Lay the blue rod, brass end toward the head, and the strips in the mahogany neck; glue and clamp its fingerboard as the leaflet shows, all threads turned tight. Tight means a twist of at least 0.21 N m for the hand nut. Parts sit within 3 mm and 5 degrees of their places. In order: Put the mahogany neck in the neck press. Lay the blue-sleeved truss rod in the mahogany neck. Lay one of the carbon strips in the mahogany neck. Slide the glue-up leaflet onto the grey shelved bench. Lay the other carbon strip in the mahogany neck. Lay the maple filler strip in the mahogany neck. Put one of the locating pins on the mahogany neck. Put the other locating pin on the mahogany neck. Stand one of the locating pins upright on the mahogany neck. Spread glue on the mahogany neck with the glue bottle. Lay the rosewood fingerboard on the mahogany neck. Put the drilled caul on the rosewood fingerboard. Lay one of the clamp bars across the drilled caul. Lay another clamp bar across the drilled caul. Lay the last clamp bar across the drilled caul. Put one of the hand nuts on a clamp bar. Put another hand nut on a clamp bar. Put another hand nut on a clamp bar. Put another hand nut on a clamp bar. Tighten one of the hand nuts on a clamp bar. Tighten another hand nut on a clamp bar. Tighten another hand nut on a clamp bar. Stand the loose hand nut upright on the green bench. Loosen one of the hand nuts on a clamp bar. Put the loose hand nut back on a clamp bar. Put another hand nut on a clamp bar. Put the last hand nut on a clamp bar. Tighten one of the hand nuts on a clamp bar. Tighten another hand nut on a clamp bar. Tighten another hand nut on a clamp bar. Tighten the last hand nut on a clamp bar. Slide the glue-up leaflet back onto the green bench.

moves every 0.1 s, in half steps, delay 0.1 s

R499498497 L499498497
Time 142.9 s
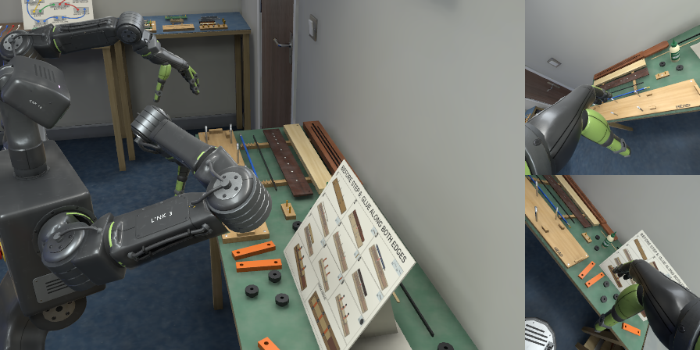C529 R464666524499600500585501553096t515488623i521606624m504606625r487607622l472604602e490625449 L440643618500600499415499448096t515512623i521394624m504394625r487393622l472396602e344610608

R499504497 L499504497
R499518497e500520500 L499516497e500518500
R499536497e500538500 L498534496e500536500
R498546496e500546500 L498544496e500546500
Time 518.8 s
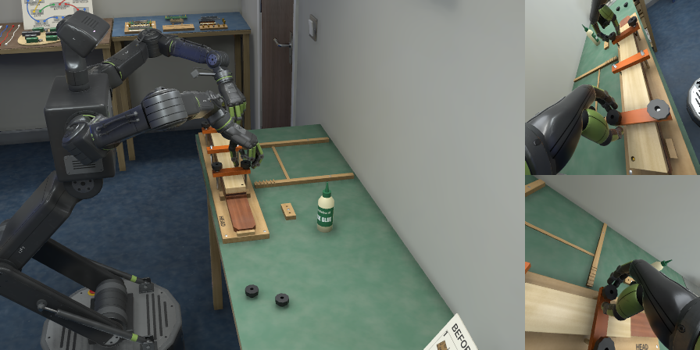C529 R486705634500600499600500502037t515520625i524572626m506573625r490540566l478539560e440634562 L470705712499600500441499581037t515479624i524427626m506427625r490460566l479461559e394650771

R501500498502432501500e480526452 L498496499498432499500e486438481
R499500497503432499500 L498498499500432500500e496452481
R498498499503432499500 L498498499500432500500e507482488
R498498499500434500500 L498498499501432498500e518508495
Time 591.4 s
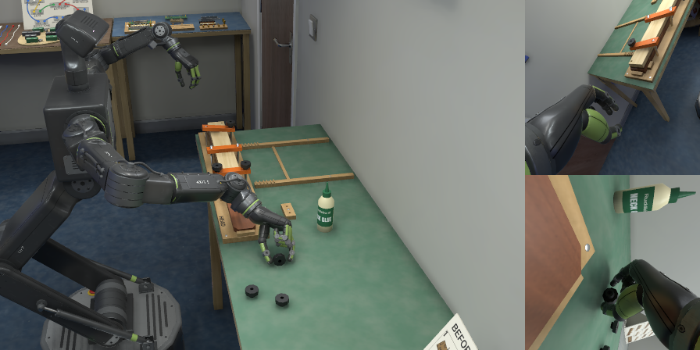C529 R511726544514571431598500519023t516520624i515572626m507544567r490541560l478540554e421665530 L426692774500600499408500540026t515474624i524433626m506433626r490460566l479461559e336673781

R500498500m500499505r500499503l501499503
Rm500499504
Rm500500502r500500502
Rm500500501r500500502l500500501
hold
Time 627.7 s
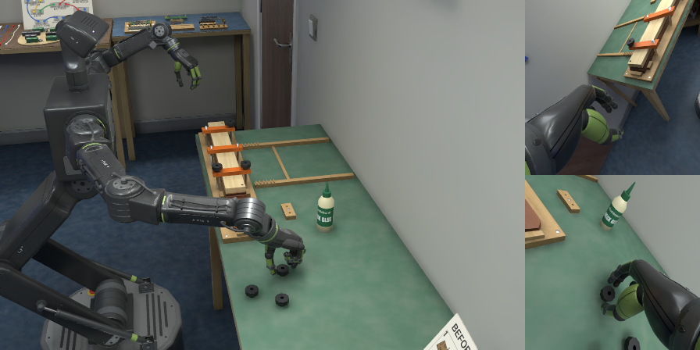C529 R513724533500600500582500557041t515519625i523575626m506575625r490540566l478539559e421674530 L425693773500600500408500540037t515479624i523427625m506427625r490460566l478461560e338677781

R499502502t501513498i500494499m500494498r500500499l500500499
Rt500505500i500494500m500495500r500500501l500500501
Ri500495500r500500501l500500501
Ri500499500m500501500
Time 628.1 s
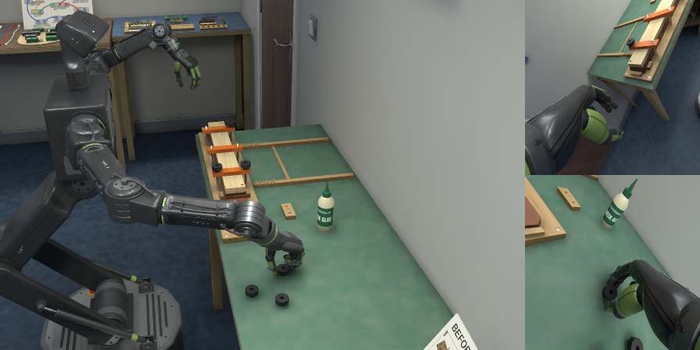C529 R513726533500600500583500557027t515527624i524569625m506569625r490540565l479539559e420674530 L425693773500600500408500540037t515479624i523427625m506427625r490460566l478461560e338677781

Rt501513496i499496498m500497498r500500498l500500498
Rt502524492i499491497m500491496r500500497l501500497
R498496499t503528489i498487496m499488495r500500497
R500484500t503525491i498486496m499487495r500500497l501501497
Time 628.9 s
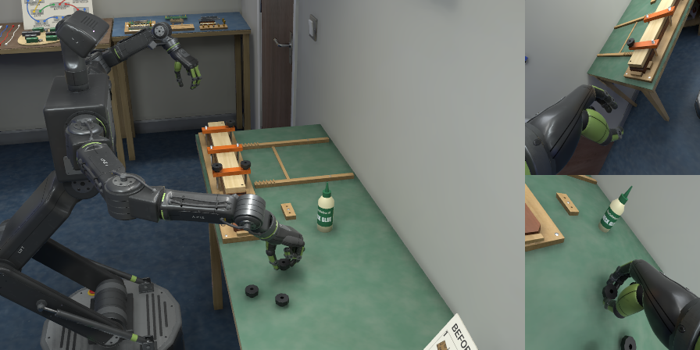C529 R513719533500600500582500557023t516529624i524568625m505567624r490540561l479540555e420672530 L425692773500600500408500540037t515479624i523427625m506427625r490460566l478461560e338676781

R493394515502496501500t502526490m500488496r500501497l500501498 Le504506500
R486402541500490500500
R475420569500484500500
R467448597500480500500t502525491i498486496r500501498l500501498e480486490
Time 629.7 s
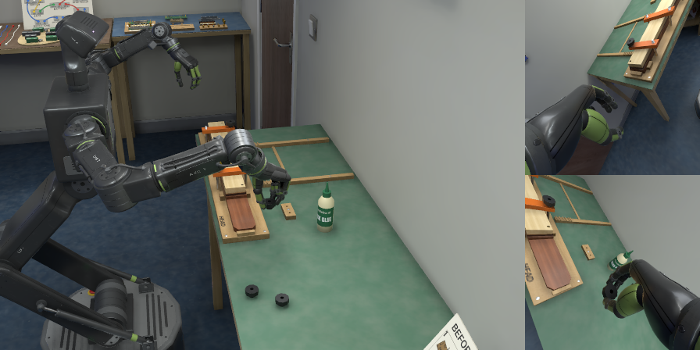C529 R502691560501600500569500573023t516529624i524568625m505567625r490541556l478541551e417665528 L425693773500600500408500540037t515479624i523427625m506427625r490460566l478461560e338677781

R458498627502472501500i498487496
R456500626502472501500t501523492
R455500623502472501500e527492517
R457498624502472501500m499489496e536486525
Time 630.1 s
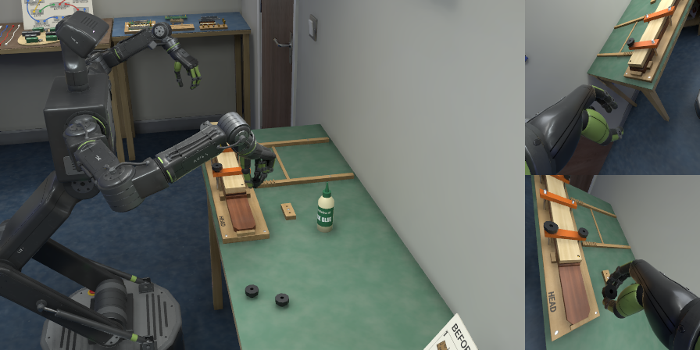C529 R493691587500600500552500585023t516529624i524568625m507567625r490543556l478541551e420666529 L425693773500600500408500540037t515479624i523427625m506427625r490460566l478461560e338677781

R457498624502472501500
R455500623502470501500
R455496623501470498500
R456498621500470500500
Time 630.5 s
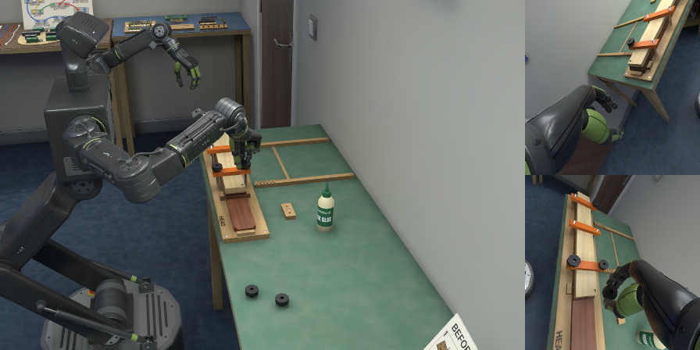C529 R483692613500600500533500594023t515529624i524568625m506567625r490543556l478541551e429664536 L425693773500600500408500540037t515479624i523427625m506427625r490460566l478461560e338678781

R455498623502470501500e561488565
R456498621502468501500e558484570
R456498621501468498500
R456500621501468498500
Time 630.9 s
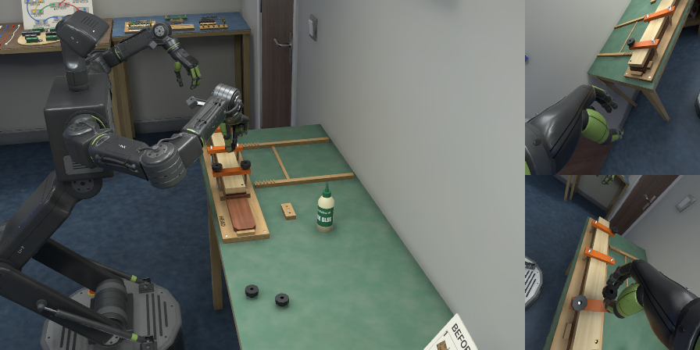C529 R473691640500600499510501599023t515529624i524568625m506567625r490543556l478541551e442661550 L425693774500600500408500540037t515479624i523427625m506427625r490460566l478461560e338677781

R455498623502468501500
R456498621502468501500e544490606
R456498619502468501500
R456498619501468498500
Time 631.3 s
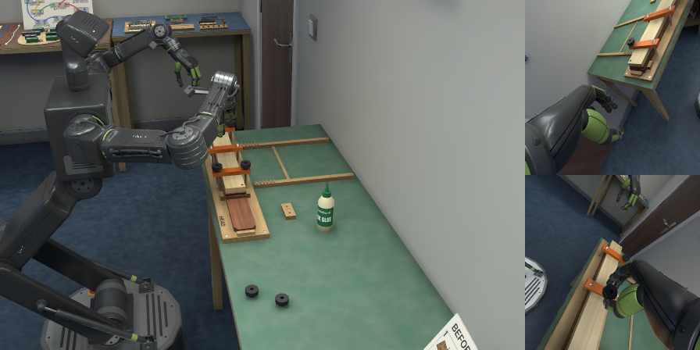C529 R463692667499600499486501599023t515529624i524568625m506567625r490543556l478541551e453659572 L425693774500600500408500540037t515479624i523427625m506427625r490460566l478461560e338677781

R455498620501466498500
R456498619503468499500e508498630
R457498613502470501500e495496627
R466504592501476498500e489502604
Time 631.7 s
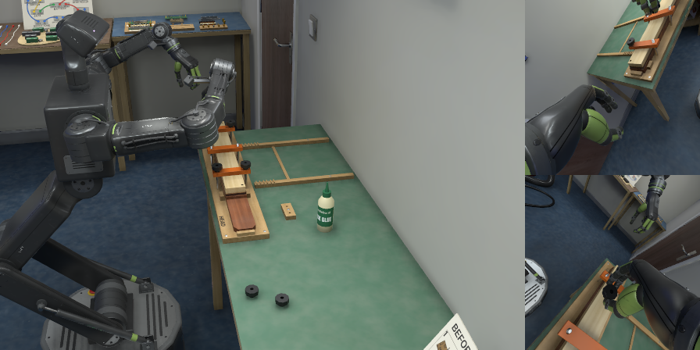C529 R454692694500600499462501592023t515529624i524568625m506567625r490543556l478541551e457659599 L425693774500600500408500540037t515479624i523427625m506427625r490460566l478461560e338677781

R473510566501482498500e488506580
R487516532503490499500
R496516507
R500510496
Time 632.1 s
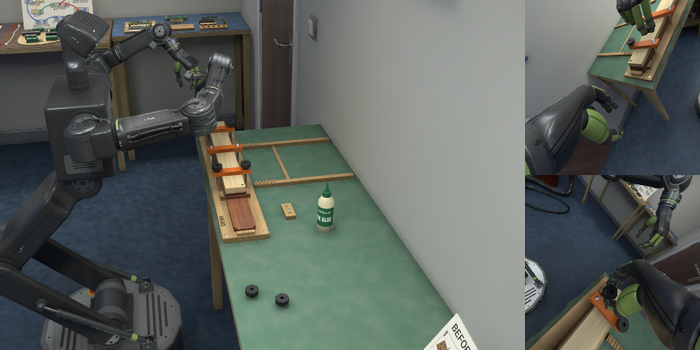C529 R448694709500600499449501586023t515529624i524568625m506567625r490543556l478541551e455660616 L425693774500600500408500540037t515479624i523427625m506427625r490460566l478461560e338677781

hold
hold
hold
Rt503523492
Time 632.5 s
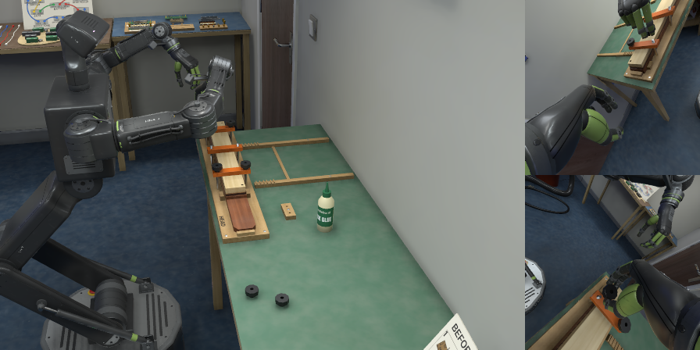C529 R448696709500600500449500586023t515529624i524568625m506567625r490543556l478541551e455661616 L425693774500600500408500540037t515479624i523427625m506427625r490460566l478461560e338677781

hold
hold
hold
hold
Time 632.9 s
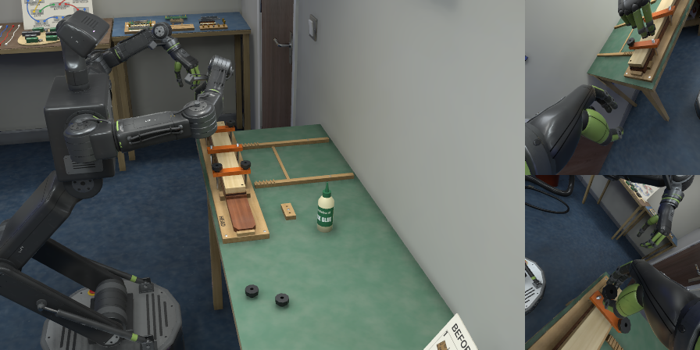C529 R448696709500600500449500586023t516529624i524568625m506567625r490543556l478541551e455661616 L425693774500600500408500540037t515479624i523427625m506427625r490460566l478461560e338677781

R498498496
R499498494
hold
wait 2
R497508493
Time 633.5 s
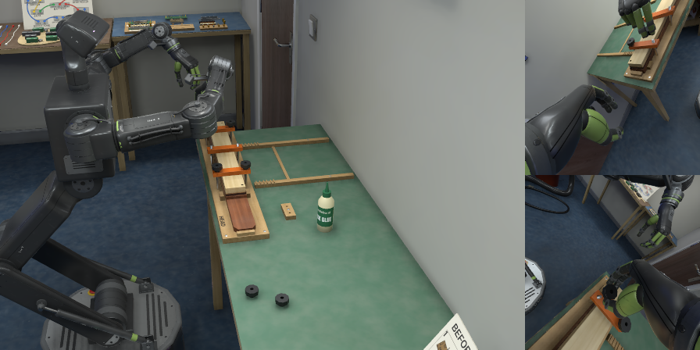C529 R448696709500600500449500586023t516529624i524568625m506567625r490543556l478541551e455661615 L425693774500600500408500540037t515479624i523427625m506427625r490460566l478461560e338677781

R498518489
R498522489
R499518494
R499514497
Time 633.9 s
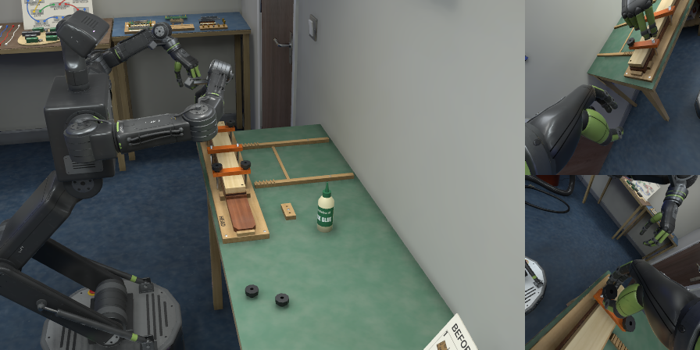C529 R448699707500600500449500586023t516529624i524568625m506567625r490543556l478541551e456663614 L425693774500600500408500540037t515479624i523427625m506427625r490460566l478461560e338677781

R498510499
R500506500
R499502502
R499502502
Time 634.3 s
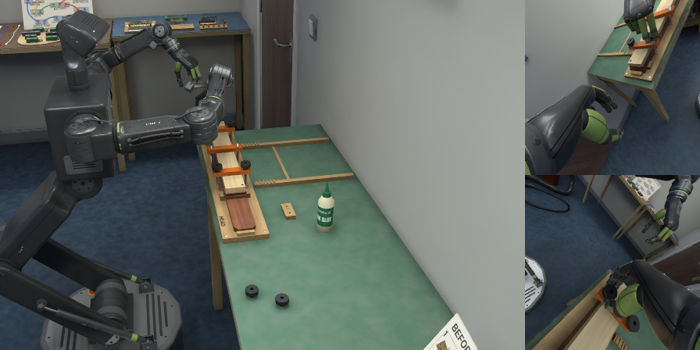C529 R448702708500600500449500586023t516529624i524568625m506567625r490543556l478541551e456665614 L425693774500600500408500540037t515479624i523427625m506427625r490460566l478461560e338677781

hold
R499502497
R498504496
hold
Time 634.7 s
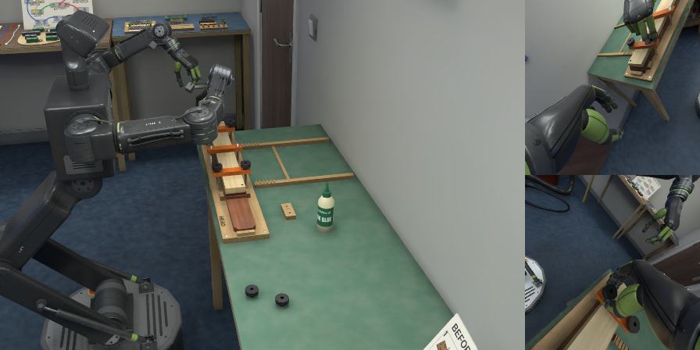C529 R448703708500600500449500586023t516529624i524568625m506567625r490543556l478541551e456666614 L425693774500600500408500540037t515479624i523427625m506427625r490460566l478461560e338677781

R499504497
hold
Rt502524491i498486495
hold
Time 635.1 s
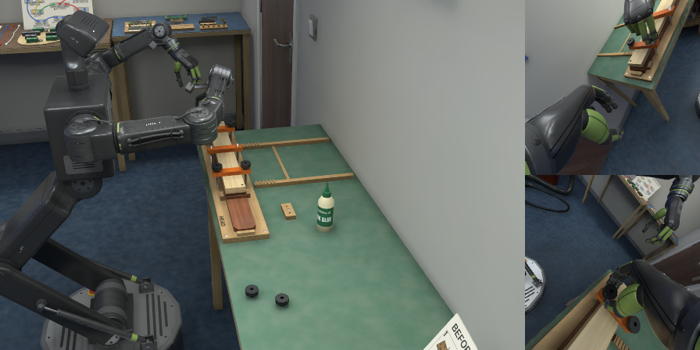C529 R448703708500600500449500586023t516529624i524568625m506567625r490543556l478541551e456666614 L425693774500600500408500540037t515479624i523427625m506427625r490460566l478461560e338677781

R499498497
R499494497t502526490i498485496m500489496
R498492496
R498490496m500488496
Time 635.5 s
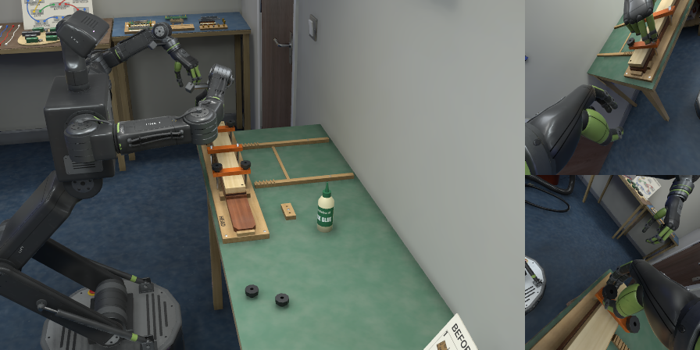C529 R448702708500600500449500586023t516529624i524568625m506567625r490543556l478541551e456666614 L425693774500600500408500540037t515479624i523427625m506427625r490460566l478461560e338677781

hold
Ri497485495
hold
Rt502524491m500489495
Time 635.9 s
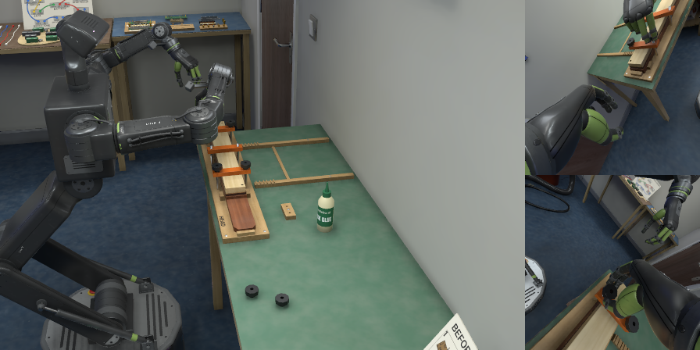C529 R448701708500600500449500586023t516529624i524568625m506567625r490543556l478541551e456665614 L425693774500600500408500540037t515479624i523427625m506427625r490460566l478461560e338677781

hold
hold
R498498496504500498500
R498500496507500497500t502526490m500489496
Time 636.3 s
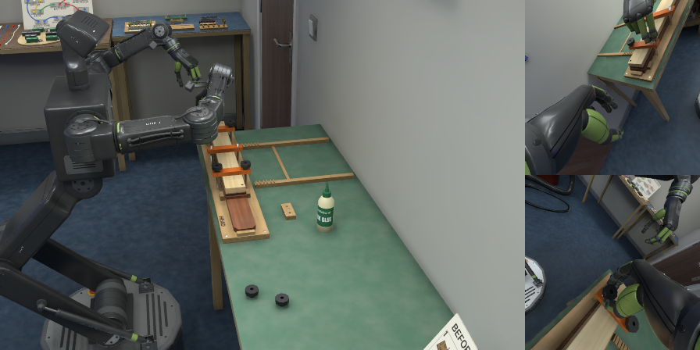C529 R448701708500600500449500586023t516529624i523568625m506567624r490543556l478541551e456665614 L425693774500600500408500540037t515479624i523427625m506427625r490460566l478461560e338677781

R499502497
R500502500
R498502499
R498502496
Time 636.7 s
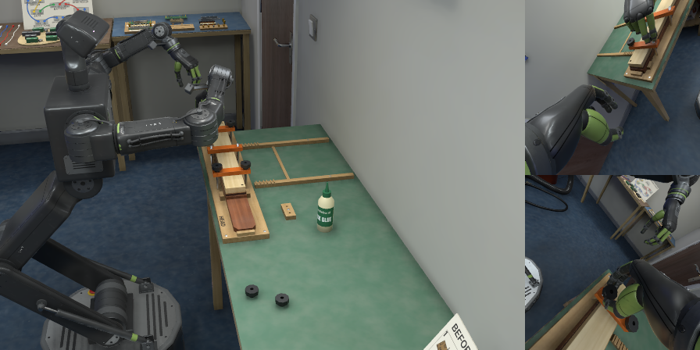C529 R448702708501600503449498586023t516529624i523568625m506567624r490543556l478541551e456666613 L425693774500600500408500540037t515479624i523427625m506427625r490460566l478461560e338677781

R499502497
R501500498
R500498500
R497496501
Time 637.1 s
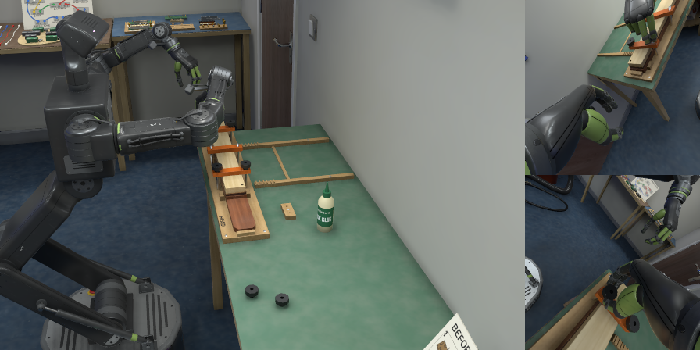C529 R448703708501600502449498586023t516529624i523568625m506567625r490543556l478541551e456666613 L425693774500600500408500540037t515479624i523427625m506427625r490460566l478461560e338677781

hold
R496498500
hold
R494498498
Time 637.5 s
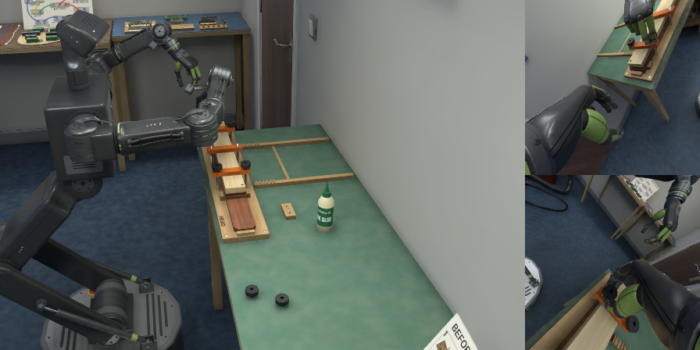C529 R448703708501600502449499586023t516529624i523567625m506567625r490543556l478541551e456666613 L425693774500600500408500540037t515479624i523427625m506427625r490460566l478461560e338677781

R495498497
R498496496t501527490
hold
R500498496
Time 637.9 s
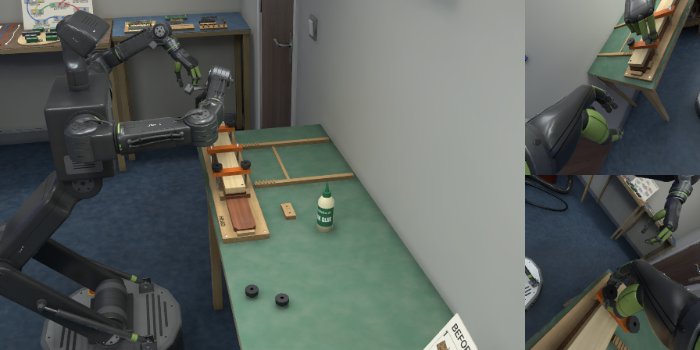C529 R448703708501600502449499586023t515529624i523567625m506567625r490543556l478541551e456666613 L425693774500600500408500540037t515479624i523427625m506427625r490460566l478461560e338677781

R499498497
R500498500
R499500502e498494506
R498502499
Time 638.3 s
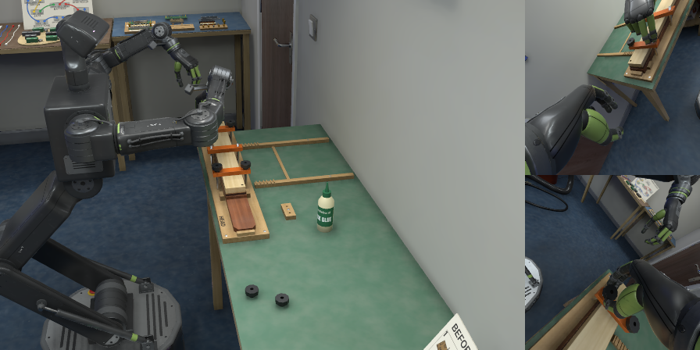C529 R448703708501600502449499586023t514529624i523567625m506567625r490543556l478541551e456666613 L425693774500600500408500540037t515479624i523427625m506427625r490460566l478461560e338677781

hold
R498502499
hold
hold
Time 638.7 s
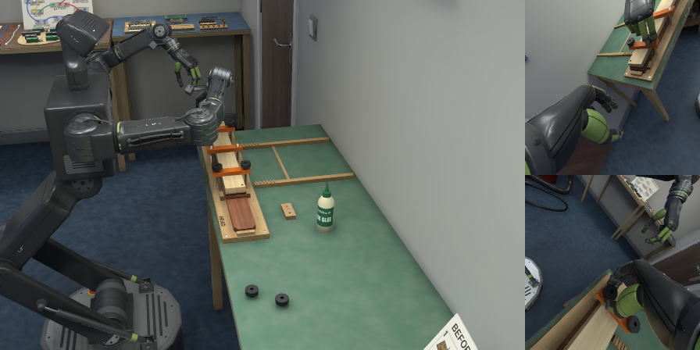C529 R448703708501600502449499586023t514529624i523567625m506567625r490543556l478541551e456666613 L425693774500600500408500540037t515479624i523427625m506427625r490460566l478461560e338677781

R497500498t503524491i499487496m500490496
R498504496500506500500t503521493i499489497m500491497
R498504496500534500500t503518495i499490498m500493498e502474478
R497498498501566498500t503517495i498491498
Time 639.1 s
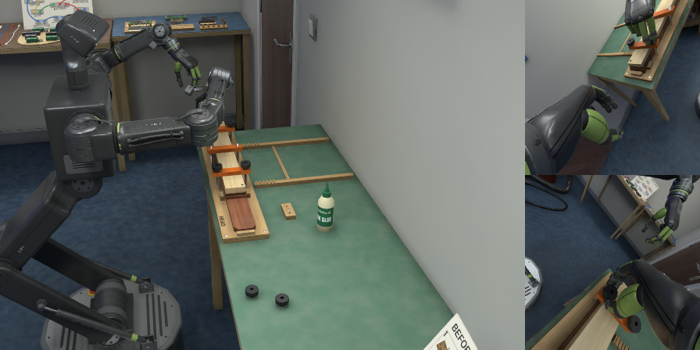C529 R448704708501600502451499587023t514529624i524567625m506567625r490543556l478541551e456666613 L425693774500600500408500540037t515479624i523427625m506427625r490460566l478461560e338677781

R497498498501580498500t502515496i498492498m500495498e495430471
R497498498502580501500
R498498496502580501500t502514496i499493498
R498498496500582500500t503514496e489468521
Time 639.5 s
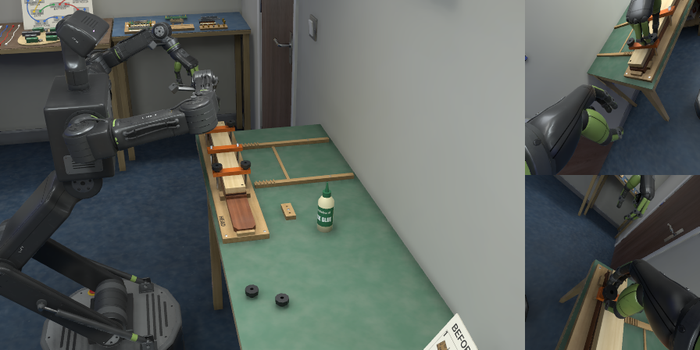C529 R448704708503600501502499600024t514528624i523567625m506567625r490543556l478541551e455653607 L425693774500600500408500540037t515479624i523427625m506427625r490460566l478461560e338677781

R498498496500588500500e496510540
R499496497502582501500t503512497
R499492497500548500500
R499490497
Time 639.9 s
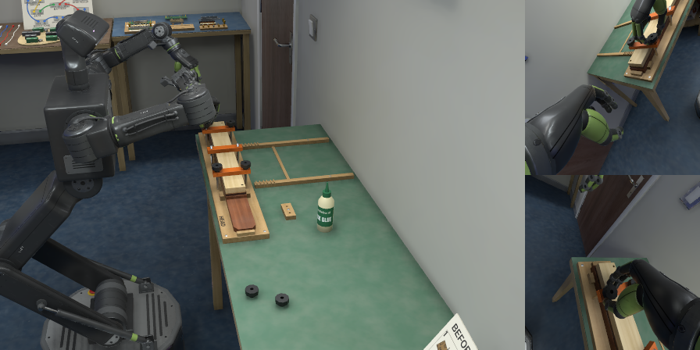C529 R448704708504600499559498581025t515529624i524568625m506568625r490543556l478541551e454650613 L425693774500600500408500540037t515479624i523427625m506427625r490460566l478461560e338677781

hold
hold
hold
R498494496t501511497i499493498m500495499
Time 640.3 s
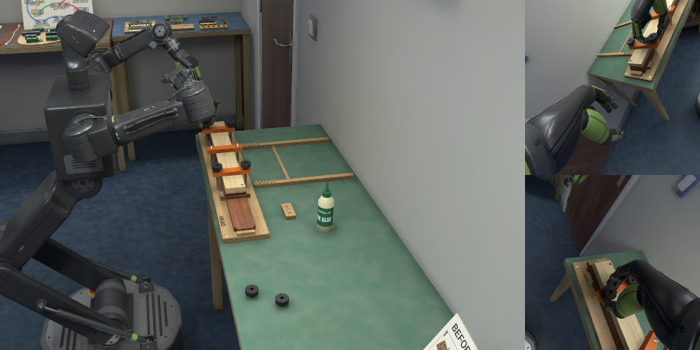C529 R448704708504600498564499577025t516528624i524568625m506568625r490543556l478541551e453649614 L425693774500600500408500540037t515479624i523427625m506427625r490460566l478461560e338677781

R498498496t500505499i499497499m500498499
Rt500499500i500501500m500501500
Rt500497500i500502500m500503500
Rt500496500i500504500m500504500
hold
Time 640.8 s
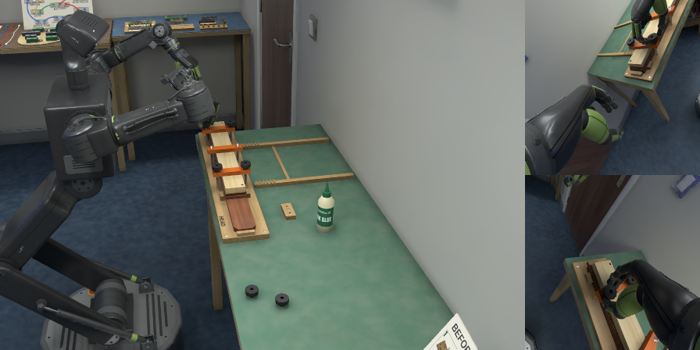C529 R448704708504600498564499577029t516526624i524571625m506570625r490543556l478541551e453649614 L425693774500600500408500540037t515479624i523427625m506427625r490460566l478461560e338677781

R498496499m500501500
R498486499t500497500i500499500r500499502l500499501
R499470497i500499500m500501500r500498506l501498505
R500444493500502500500m500501500r500499504l500499504
